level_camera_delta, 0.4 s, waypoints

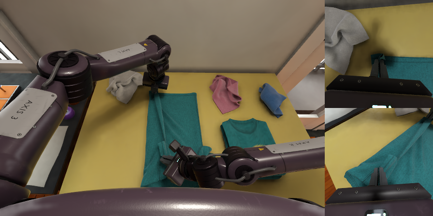R 8 578 157, -52 77 37, 58 0 81, 3. L -40 596 502, -11 97 23, 99 13 -10, 3. Base. Head 0 56. Camera 1418, 0 83 55, 100 0 0

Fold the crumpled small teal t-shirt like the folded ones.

R466462499501500500497 L483483501495500490502 B500500500
